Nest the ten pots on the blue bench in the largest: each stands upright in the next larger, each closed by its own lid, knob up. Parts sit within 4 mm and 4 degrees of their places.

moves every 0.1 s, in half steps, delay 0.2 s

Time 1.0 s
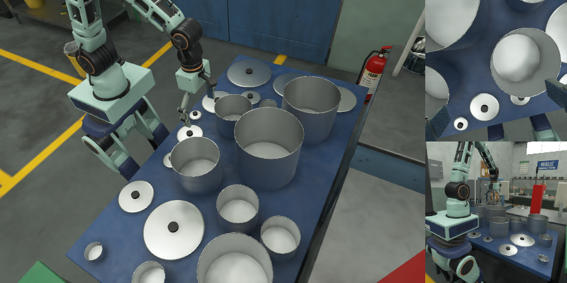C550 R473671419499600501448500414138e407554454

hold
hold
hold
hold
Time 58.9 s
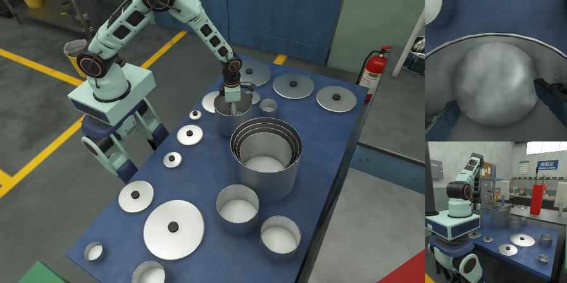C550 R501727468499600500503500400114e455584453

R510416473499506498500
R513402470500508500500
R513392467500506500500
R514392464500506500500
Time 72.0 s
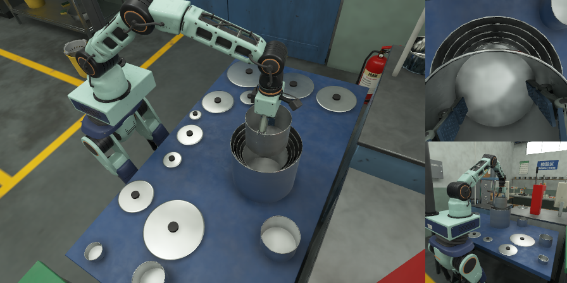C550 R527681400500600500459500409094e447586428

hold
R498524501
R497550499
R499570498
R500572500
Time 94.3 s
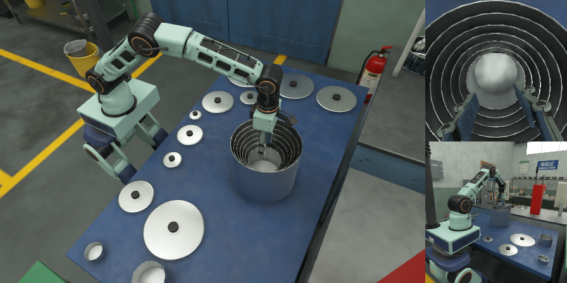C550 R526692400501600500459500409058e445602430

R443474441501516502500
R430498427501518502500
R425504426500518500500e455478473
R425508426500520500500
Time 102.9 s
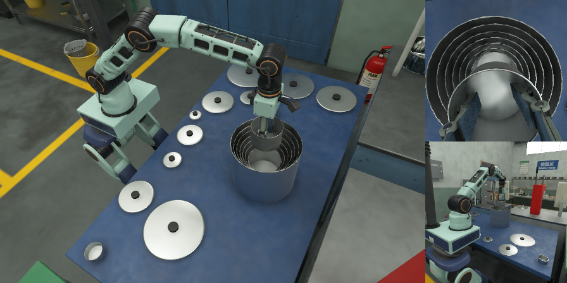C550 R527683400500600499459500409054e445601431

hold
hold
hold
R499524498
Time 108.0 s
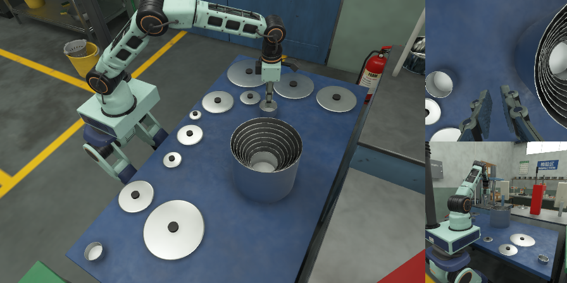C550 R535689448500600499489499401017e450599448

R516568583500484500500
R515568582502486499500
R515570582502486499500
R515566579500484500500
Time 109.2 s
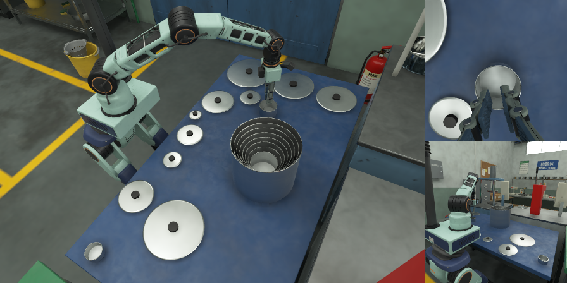C550 R542723488499600499515500401017e465619465

R500548493
R500562496
R500560500
R500546500
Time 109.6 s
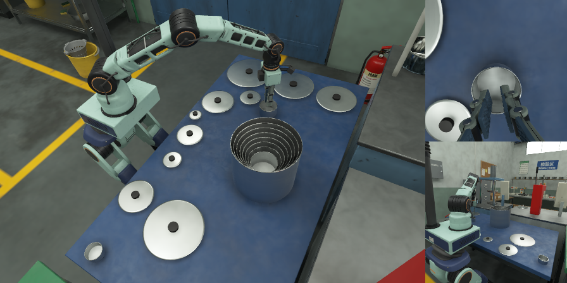C550 R542729487500600500515500401017e467622464

R499530498499500498521
R500512500
R500504500
hold
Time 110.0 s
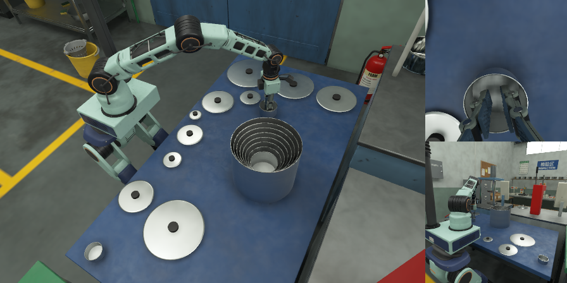C550 R542738487500600500515500401018e469626465

hold
hold
hold
hold
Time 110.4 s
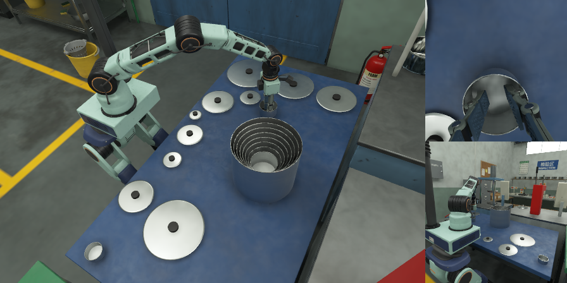C550 R542738487500600500515500401036e469626465

R500486500
R500472500
R500466500
R500474500
R500484500
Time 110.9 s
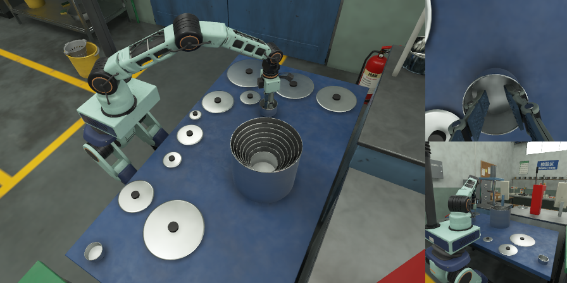C550 R542734487500600500515500401036e468623465

hold
R500500500
hold
hold
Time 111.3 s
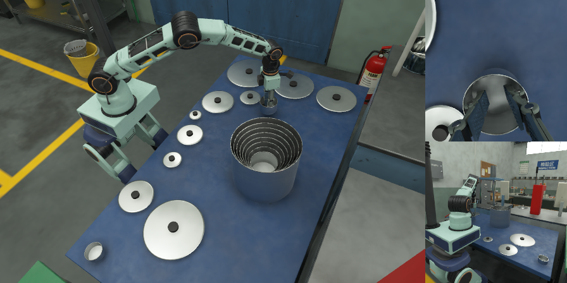C550 R542732487500600500515500401036e467622465

R498480485500504500500
R494460466500508500500
R491438448502510499500
R488426440500510500500
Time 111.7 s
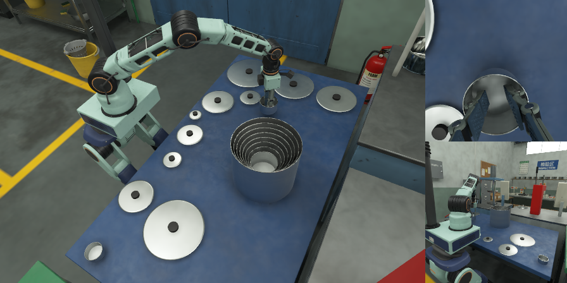C550 R542729485500600500513500401036e467621464

R489420433500512500500
R487420434501514502500
R489420433501514502500
R489420433498512501500e469466467
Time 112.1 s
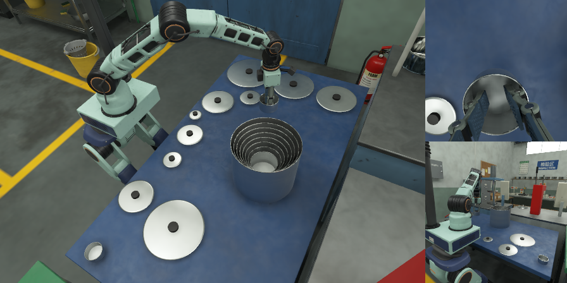C550 R539713471501600500504500400036e460610457

R487420434498512501500e469470470
R487422434500512500500e471472478
R488422431500514500500e474476478
R487426429501514502500e478480478
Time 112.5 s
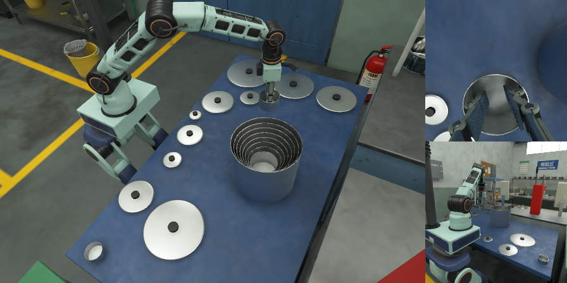C550 R536694455501600500493500400036e451601449

R485442418501516502500
R484460408498518501500
R483478402498518501500
R481488398500518500500
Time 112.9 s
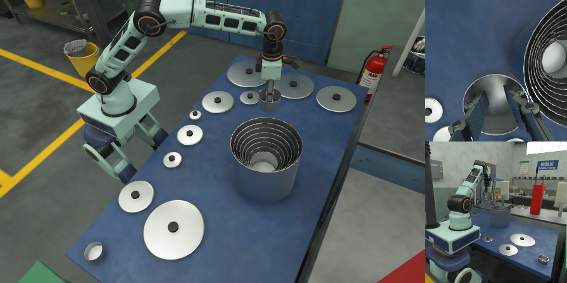C550 R534681440501600501483501401036e447597445

R480494396500520500500
R482494397500520500500
R484500403498518501500
R484508412497516499500
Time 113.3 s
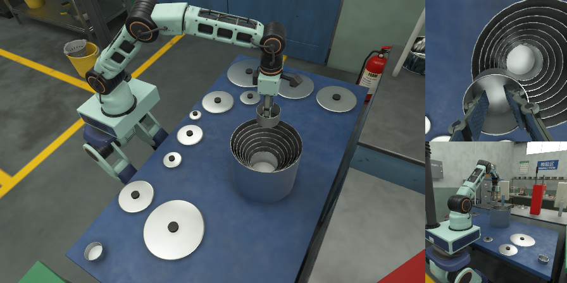C550 R530679417501600500469501405036e445597438

R488518440499512498500
R494524466500506500500
R497516488
hold
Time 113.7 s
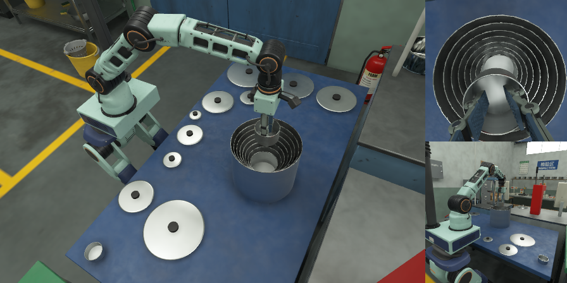C550 R527681401501600500459501409036e444600431

hold
R501500502
hold
R500500500
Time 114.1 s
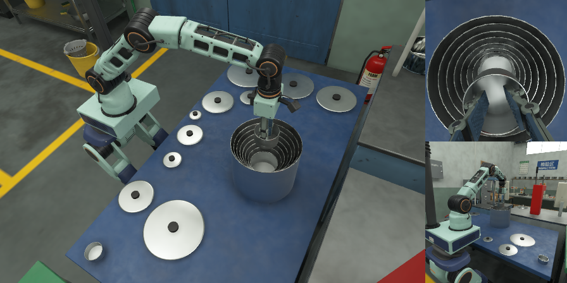C550 R527683400501600500459500409036e444601430

R500504500
R500524500
R500546500
R499564498
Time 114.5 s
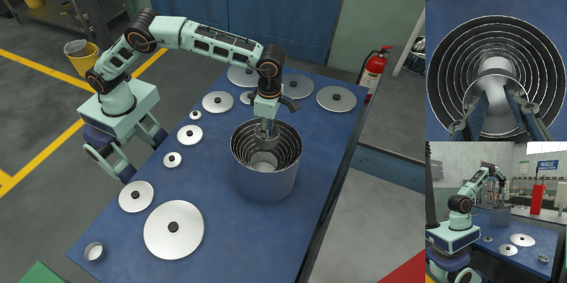C550 R527684400501600500459500409036e444601430

R499572498
R500574500
R500574500499500498500
R500574500
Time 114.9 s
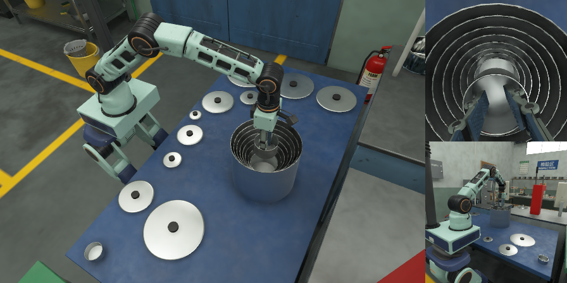C550 R527698400501600500459500409036e446604429

R498574501
R500574500
R500572500
R500566500
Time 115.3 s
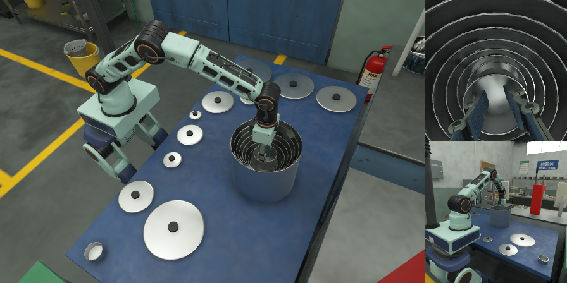C550 R526717400501600500459500409036e450610427

R500560500e512528489
R500544500e508522491
R498526501e505512497
R498510501e502504499
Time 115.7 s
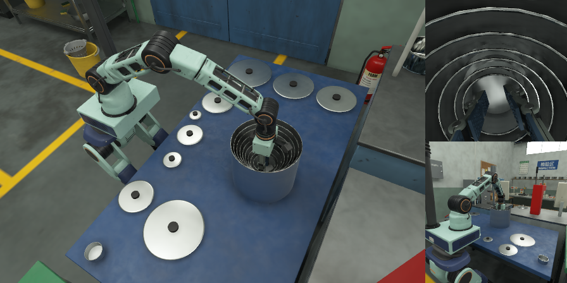C550 R526730400501600500459500409036e453616425

Re502502499
hold
hold
R500504500498500501490
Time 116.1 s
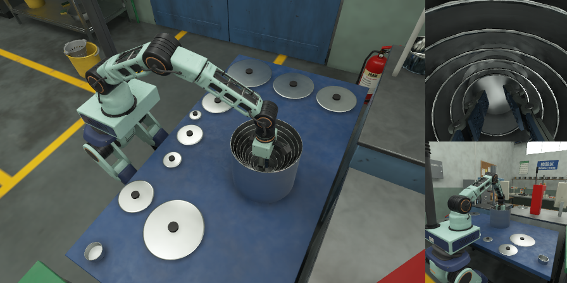C550 R526731400502600499459500409036e454617425

R500504500498500501490
R501502502500500500490
R500498500500500500494
hold
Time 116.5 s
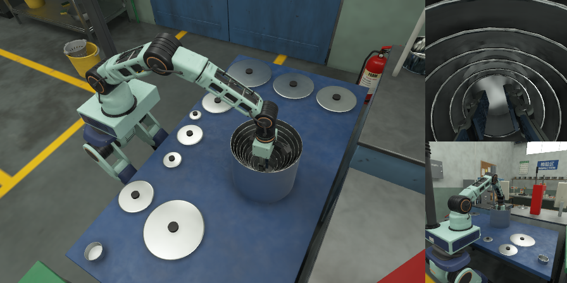C550 R527731400501600499459499409026e454617425

R500500500
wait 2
R500474500
R500444500
R500416500
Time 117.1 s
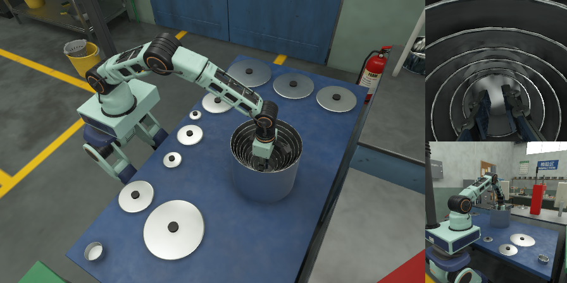C550 R526731400501600499459499409021e453616425

R500402500
R500394500
R498394501
R500392500
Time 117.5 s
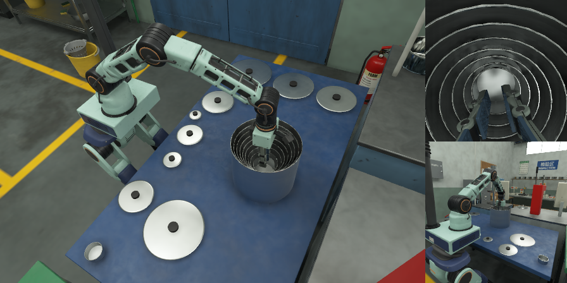C550 R526712400502600499459499409021e448607428

R497396499501502502479
R482408492501506502500
R459428482501510502500
R433460467500516500500
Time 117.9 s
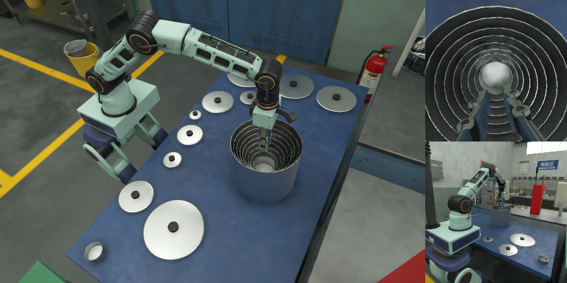C550 R526691400501600499458499409021e445602430

R412490456500520500500
R404504454503522501500
R404508454501522502500
R401512453501522502500e443468494
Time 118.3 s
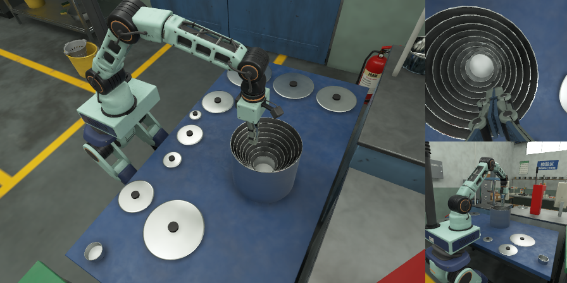C550 R513682394501600498449499414000e434592431

R402514455501522502500
R404522454500522500500
R407530454500522500500
R408532456501522502500
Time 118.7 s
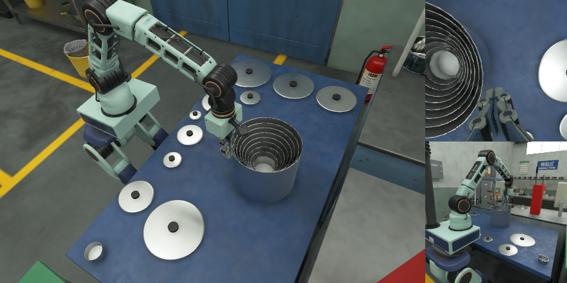C550 R489685383501600499433500425000e419584430

R408534456501522502500
R406536457499520503500
R405534455499520503500
R407534454501522502500
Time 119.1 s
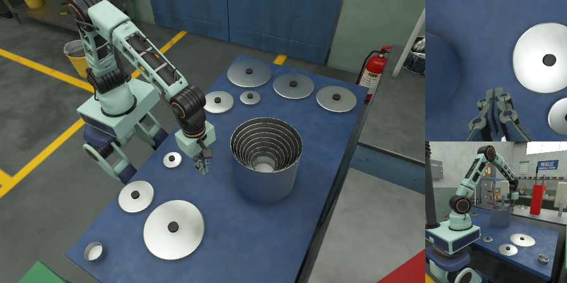C550 R471691374501600499423500436000e414582429

R410534455500522500500
R406536457500522500500
R407534459500520500500
R407534454498520501500
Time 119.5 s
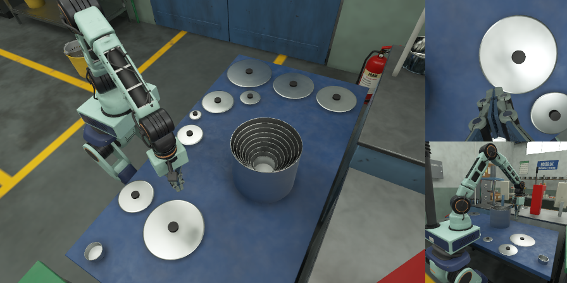C550 R448700363501600499413500451000e407582425

R407536454499522503500
R408536456501522502500
R408534456500522500500
R406534457498522501500
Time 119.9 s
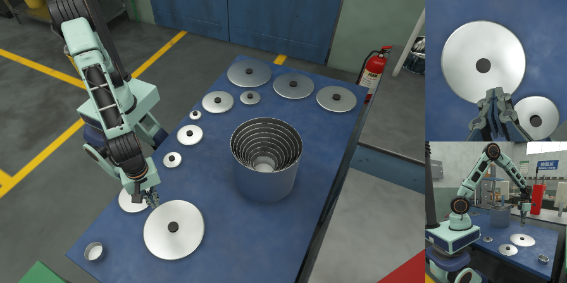C550 R428707354500600500406500466000e403584418

R408534456498520501500
R409534458500520500500
R406534457500520500500
R406534457498522501500
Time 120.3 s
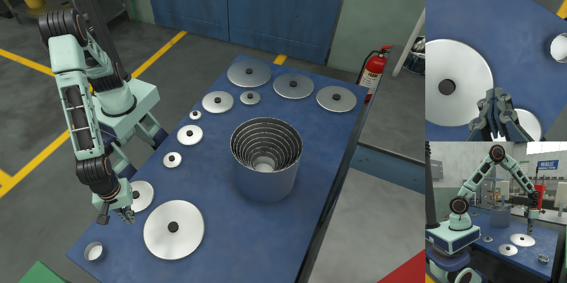C550 R410714346500600500402500479000e399588412

R408534456498522501500
R412534459498520501500
R418532462500518500500
R437522471500514500500
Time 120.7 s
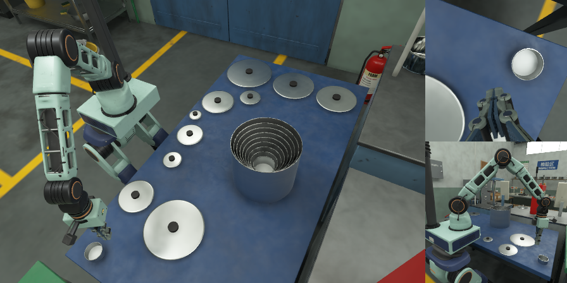C550 R388722335500600500400500498000e390596400

R458514480498510501500
R481506490
hold
hold
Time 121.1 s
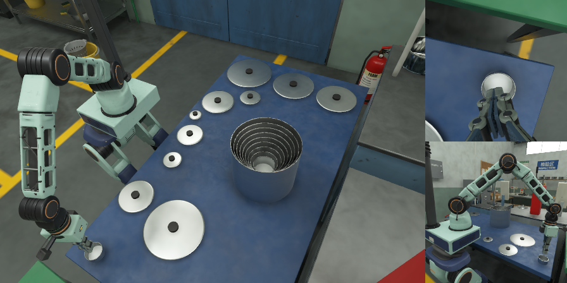C550 R376727329500600500400500507000e386601396

hold
R504520507
R507538512
R505546509
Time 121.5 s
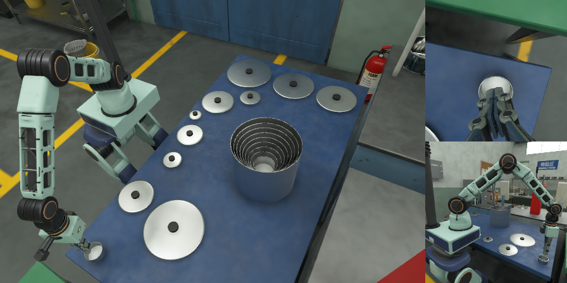C550 R375727329500600500400500507000e386601396

R501542502
R499534503
R500524500500500500524
R500512500
